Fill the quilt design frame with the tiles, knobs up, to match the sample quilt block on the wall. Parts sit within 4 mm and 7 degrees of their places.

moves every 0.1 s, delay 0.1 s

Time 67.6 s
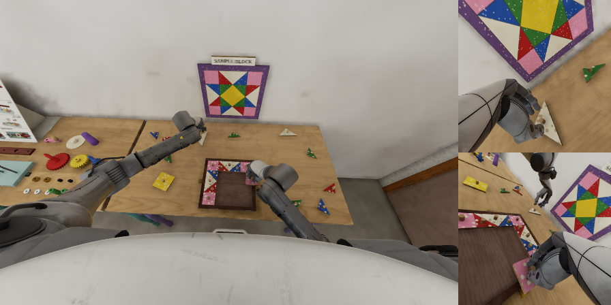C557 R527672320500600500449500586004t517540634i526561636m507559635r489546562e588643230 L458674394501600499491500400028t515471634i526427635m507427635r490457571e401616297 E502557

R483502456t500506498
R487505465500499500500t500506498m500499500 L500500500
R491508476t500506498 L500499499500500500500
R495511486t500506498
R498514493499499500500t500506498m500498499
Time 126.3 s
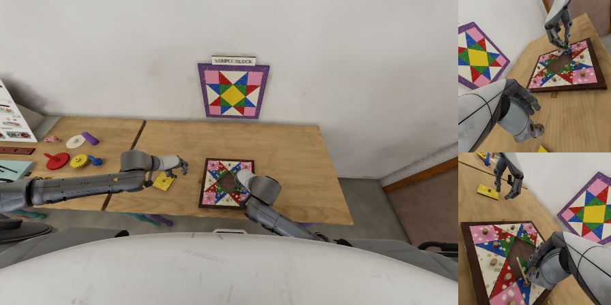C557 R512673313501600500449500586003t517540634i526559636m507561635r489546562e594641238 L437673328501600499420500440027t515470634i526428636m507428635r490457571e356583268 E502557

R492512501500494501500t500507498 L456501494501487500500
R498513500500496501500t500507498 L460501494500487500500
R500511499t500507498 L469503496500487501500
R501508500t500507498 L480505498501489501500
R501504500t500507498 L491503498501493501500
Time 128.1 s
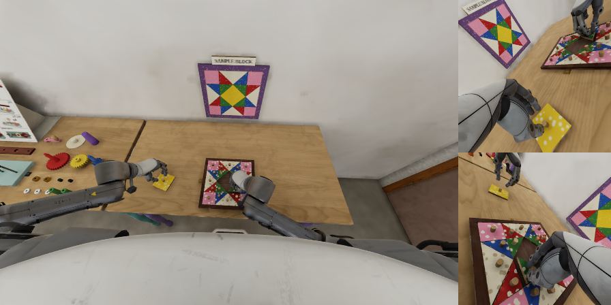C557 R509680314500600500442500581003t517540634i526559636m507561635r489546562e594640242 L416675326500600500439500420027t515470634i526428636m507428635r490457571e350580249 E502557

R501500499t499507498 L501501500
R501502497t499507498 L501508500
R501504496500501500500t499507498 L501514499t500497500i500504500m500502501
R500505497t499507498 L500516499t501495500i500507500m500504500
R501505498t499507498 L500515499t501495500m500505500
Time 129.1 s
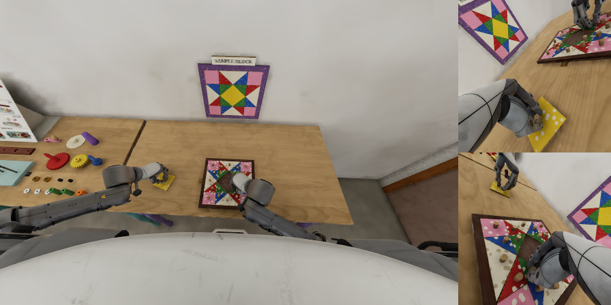C557 R510683312500600500443500582005t517540635i526559636m507562636r489546562e594641239 L416685326500600500439500420007t516462635i526440636m507437636r490457571e353588249 E502557

Rt500499500i500501500m500501500 L501500499t500499499i499502499m500501499
Rt500499500i500502500m500502500 Lt501493498i499504499m500501498r500500499
Rt499496500i500505500m500505500 Lt501490498i499505499m500502499r500500497
Rt499492499i500512500m500508499r500499504 Lt501491498m500503499
R501497499t498489500i500512500m500509500r500499506 L501497499t501492498r500500497
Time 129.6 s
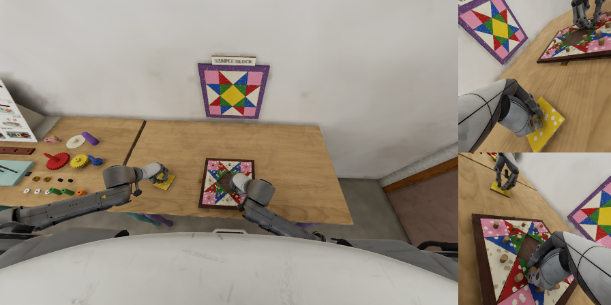C557 R510683312500600500443500582012t516536634i526563636m507566636r489545562e594641239 L416685326500600500439500420004t517460634i526442636m507439635r490457569e353588249 E502557

R501491499t499493500i500508500m500505500r500499506 L501494499501501500500t500493498r500500497
R504483500t500498500i500502500r500499505 L502488499501502500500t500493498r500500497
R510477501500501500500 L504479499500503500500t500493498r500500497
R517476502 L511473499500505500500
R525481504 L522474499500506501500t500493498r500499498
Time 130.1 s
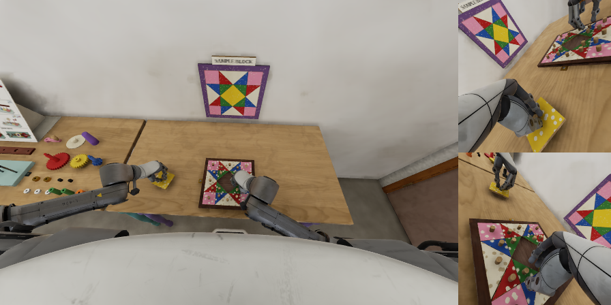C557 R513676313500600500443500582027t515529634i526572636m507573635r489544571e596640240 L417679326501600500437501423004t517460634i526442636m507439635r490457564e352584249 E502557

R532486506 L533480498500506501500e502496519
R534489506500501500500 L543488498499506500500e507509521
R534489506 L548494499500506500500t500493498r499499499e512521520
R533489506 L550498498500506500500t500493498
R533489506 L550498498500506499500t500493498r500499499
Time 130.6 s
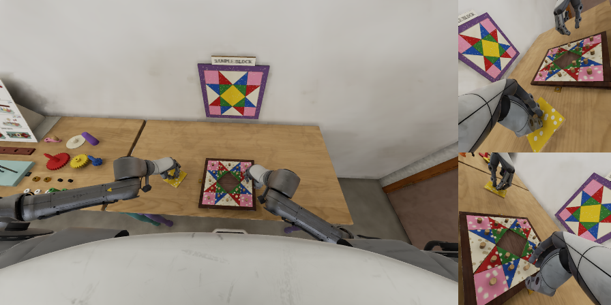C557 R529669316500600500444500583027t515529634i526572636m507573635r489543571e608634240 L436672325500600500429500430004t517460634i526442636m507439635r489455562e354586258 E502557

R533489506500501500500 L551499498500506499500t500493498
R533489506e528479500 L551498498500506500500t500493498
R534489506500501500500e529478500 L551499497500506500500t500493498
R533488506e527477499 L550499498500506500500t500493498
R533489506500501500500e525477498 L550499498500506500500t500493498
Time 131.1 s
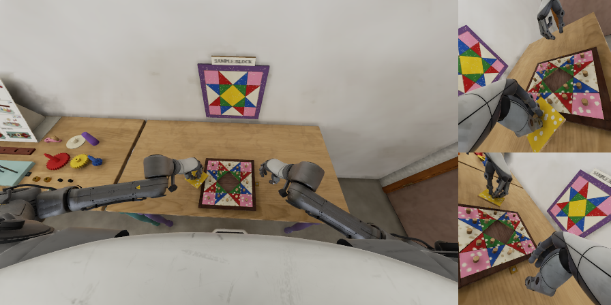C557 R546663320500600500445500584027t515529634i526572636m507573635r489543571e623623240 L463672325500600500421500438004t517460634i526442636m507439635r489454562e365601269 E502557

R533489506 L550498498500506500500t500493498
R533489506 L550498498500506500500t500493498
R533488506500501500500 L548499498500506499500t499493498
R532488506 L544501498500505499500t499493498
R529491505 L537503498501505500500t499493498
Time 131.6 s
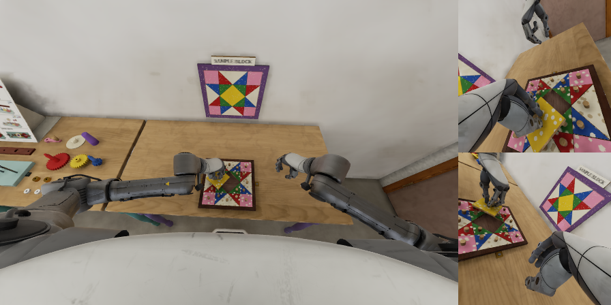C557 R563658323500600500446500584027t515529634i526572636m507573635r489543571e635610238 L488672324500600500415500447004t517460634i526442636m507439635r489454562e382614282 E502557

R523498504 L526506498501506500500t499493498
R516503502 L516509498500506499500t499493498
L507512499500504499500t499493498e507500506
R501500500 L502513500t499493498
L499511499500501500500t499493498
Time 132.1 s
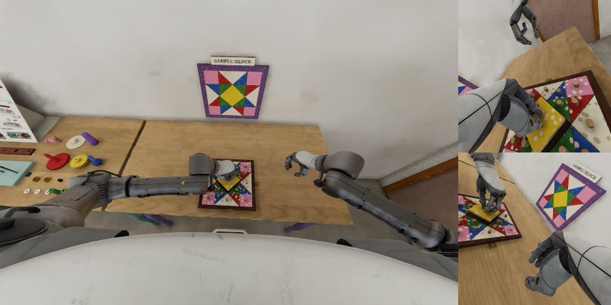C557 R572657325500600500446500584027t515529634i526572636m507573635r489543571e641602236 L499677324500600500411500455004t517460634i526442636m507439635r489454562e392618288 E502557

R499499499500501500500 L499507499t499493498
Lt499493498
Lt499493498
L499499499t499493498
Lt499493498
Lt499493498
Lt499493498
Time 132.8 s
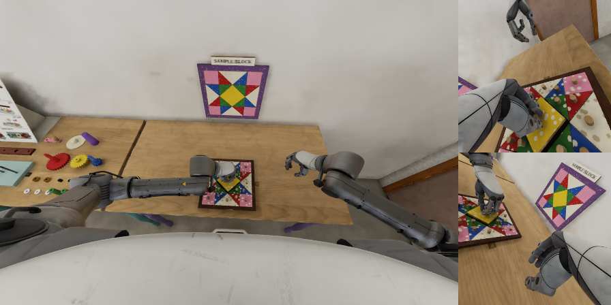C557 R572658325500600500447500585027t515529634i526572636m507573635r489543571e641602236 L499680324500600500411500455004t517460634i526442636m507439635r489454562e393619288 E502557

R498499499 L498499499t499493498
R497499499 L497499499t499493498
Lt499493498
Lt499493498
Lt498493498
Lt498493498
L500501498500501499500t498493498
L500503498499502498500t498493498
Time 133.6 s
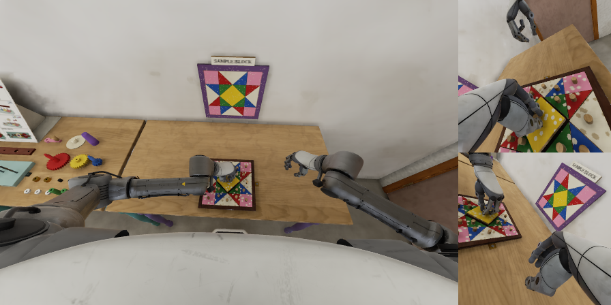C557 R571658325500600500447500585027t515529634i526572636m507573635r489543571e641602236 L499680324500600500411500455004t517460634i526442636m507439635r489454562e393618287 E502557

L499505498498502498500t498493498
L499506499t498493498
L499505499t498493498
L499503499t498494498i500503499
L499502499t499497499i500501499m500501499
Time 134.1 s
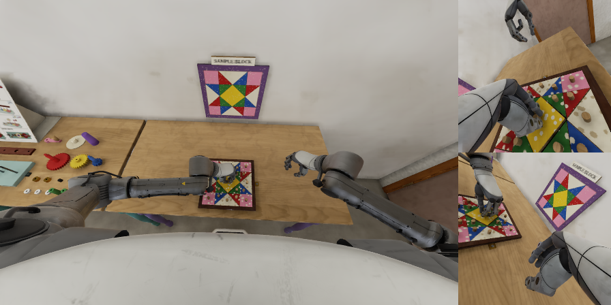C557 R571658325500600500447500585027t515529634i526572636m507573635r489543571e641602236 L499683323502600498410501457004t517460634i526442636m507439635r489454562e392618287 E502557

Lt500501500i499500500m500499500
L500501499i499499500
Lt500501500i500499500m500499500
Lt500501500i500499500m500499500
L499499499t500502500i500498500m500498500
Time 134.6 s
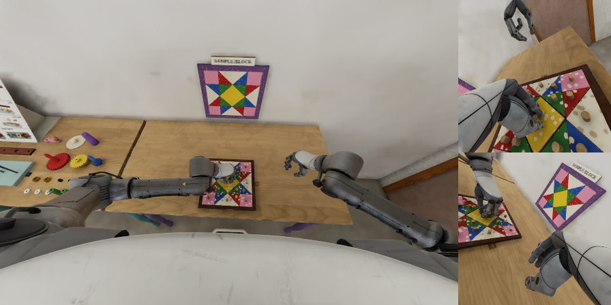C557 R571658325500600500447500585027t515529634i526572636m507573635r489543571e641602236 L499684323502600498410501457007t516462635i526441636m507437635r489454562e393619287 E502557

Lt499506500i500494500m500495500r500501501
Lt499509500i500488500m500492500r500502505
Li500489500m500492500r500501506
Lm500496500r500501506
Lt500501500r500500504
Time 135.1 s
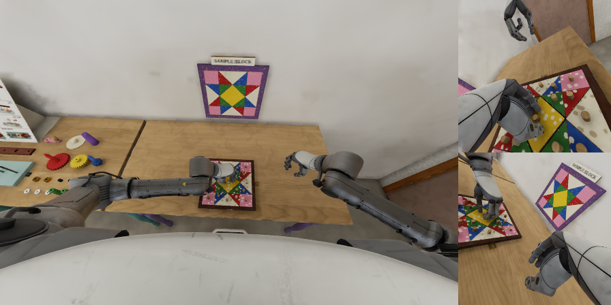C557 R571658325500600500447500585027t515529634i526572636m507573635r489543571e641602236 L499683323502600498410501457026t515471635i526429636m507428635r489456567e393619287 E502557

Lr500500503
Lr500500502
L499494499
L499488499500499500500
L494481500500497500500
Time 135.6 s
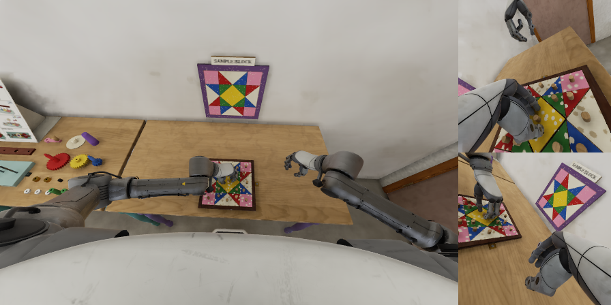C557 R571658325500600500447500585027t515529634i526572636m507573635r489543571e641602236 L499682323502600498410501457028t515471635i526428636m507428635r489456571e392618287 E502557

L487476501501494500500
L475478502501493500500
L462484503500492500500
L452487505500492500500
L447486506500492500500
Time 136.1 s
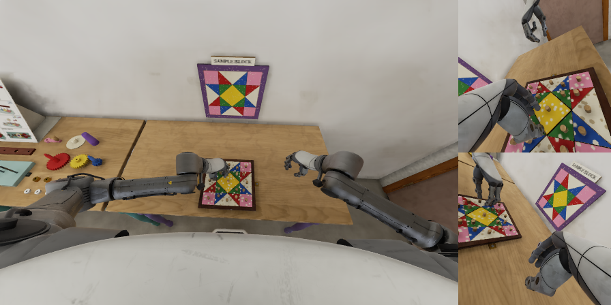C557 R571658325500600500447500585027t515529634i526572636m507573635r489543571e641602236 L486672325502600499415501447027t515471635i526428636m507428635r489456571e383614283 E502557

L445485506500492501500
L444485506500492501500e463464483
R500499499 L445485506500493501500
L446485506500493500500
L446486506500492500500
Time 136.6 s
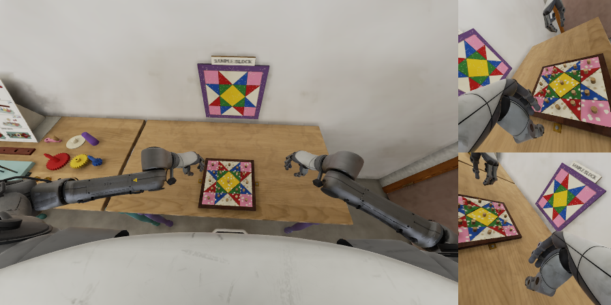C557 R572657325500600500447500585027t515529634i526572636m507573635r489543571e641602236 L458664329502600499423501436027t515471635i526428636m507428635r489456571e364597273 E502557

L446485506501492501500
L449485505500492501500
L455486505500492501500
L465492504500492501500
L476500502500492501500
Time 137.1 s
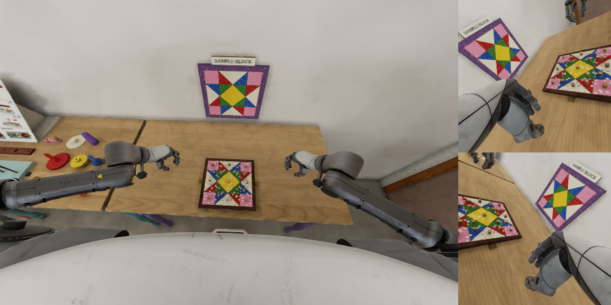C557 R572657325500600500447500585027t515529634i526572636m507573635r489543571e641602236 L432657332501600500434501425027t515471635i526428636m507428635r489456571e351577262 E502557

L487503501
L496502500500498500500
hold
hold
hold
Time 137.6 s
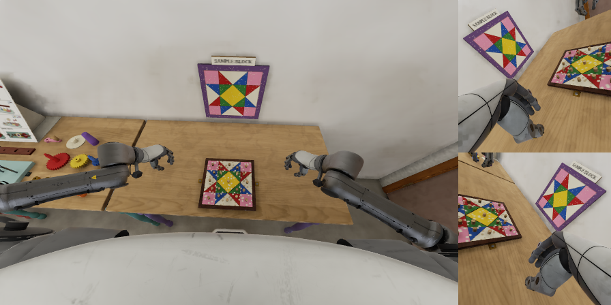C557 R572657325500600500447500585027t515529634i526572636m507573635r489543571e641602236 L427658333501600500438500421027t515471635i526428636m507428635r489456571e350575258 E502557

hold
hold
L501499499
hold
hold
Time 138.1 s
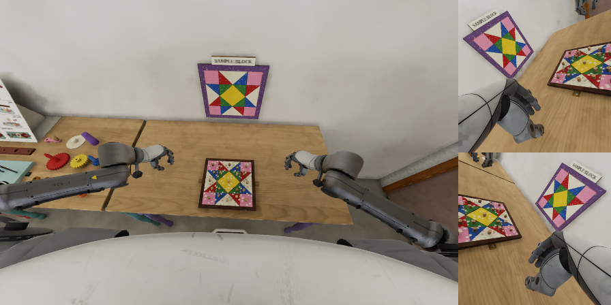C557 R572657325500600500447500585027t515529634i526572636m507573635r489543571e641602236 L427658333501600500438500421027t515471635i526428636m507428635r489456571e350575258 E502557

hold
hold
hold
hold
hold
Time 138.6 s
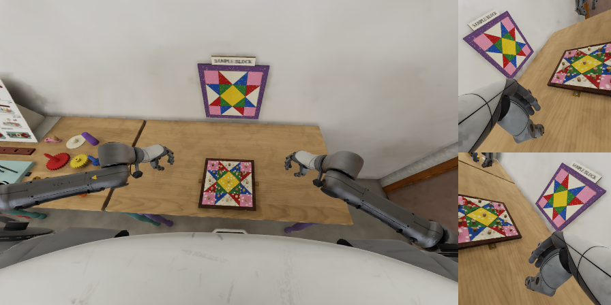C557 R572657325500600500447500585027t515529634i526572636m507573635r489543571e641602236 L427658333501600500438500421027t515471635i526428636m507428635r489456571e350575258 E502557

done
